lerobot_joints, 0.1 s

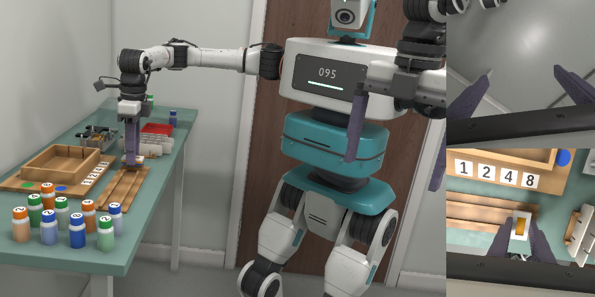R joints 86 59 -84 91 -92 93 81, 491 -352 43, -1 0 -100, -76 -65 0, 32. L joints -35 134 48 95 125 -90 35, 445 294 229, 0 0 -100, 0 100 0, 128. Torso joints 326. Base. Camera 1091 481 457, -71 -61 -34, -67 74 9
{"right_j1.pos": 85.7, "right_j2.pos": 58.7, "right_j3.pos": -83.7, "right_j4.pos": 91.2, "right_j5.pos": -91.9, "right_j6.pos": 92.8, "right_j7.pos": 81.4, "right_grip.pos": 25, "left_j1.pos": -35.1, "left_j2.pos": 134.0, "left_j3.pos": 47.7, "left_j4.pos": 95.3, "left_j5.pos": 124.8, "left_j6.pos": -89.7, "left_j7.pos": 35.3, "left_grip.pos": 100, "t1.pos": 326.2, "forward.pos": 0.0, "left.pos": 0.0, "turn_left.pos": 0.0}

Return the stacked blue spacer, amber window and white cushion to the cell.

{"right_j1.pos": 88.3, "right_j2.pos": 59.6, "right_j3.pos": -82.4, "right_j4.pos": 90.3, "right_j5.pos": -90.5, "right_j6.pos": 96.4, "right_j7.pos": 74.2, "right_grip.pos": 22, "left_j1.pos": -35.1, "left_j2.pos": 134.0, "left_j3.pos": 47.7, "left_j4.pos": 95.4, "left_j5.pos": 124.8, "left_j6.pos": -89.7, "left_j7.pos": 35.4, "left_grip.pos": 100, "t1.pos": 326.2, "forward.pos": 0.0, "left.pos": 0.0, "turn_left.pos": 0.0}
